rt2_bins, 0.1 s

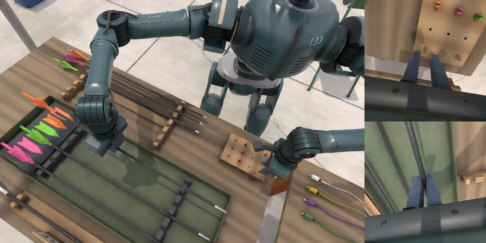R 458 -455 927, 0 0 -100, -95 32 0, 7. L 409 41 877, 1 0 -100, -95 30 -1, 20. Base. Camera 664 -260 1517, -50 -1 -87, -17 98 9

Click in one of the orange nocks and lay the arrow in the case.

0 129 128 115 128 128 129 255 128 128 128 128 128 129 208 128 128 128
